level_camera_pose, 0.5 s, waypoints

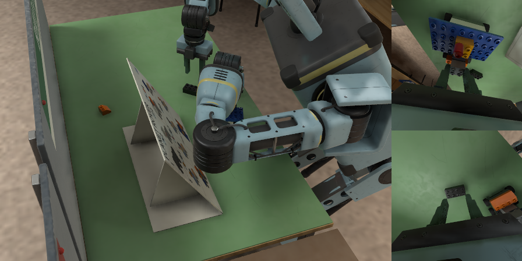R 2 890 1243, 1 100 0, 91 0 -41, 41. L 95 883 1104, 3 88 48, -100 1 5, 30. Base. Camera 981, 0 69 73, 100 -1 0
R500723561501600500591500459041 L524721526503588548400501505030 B500500500

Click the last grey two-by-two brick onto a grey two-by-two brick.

L524724526503588547400501505000
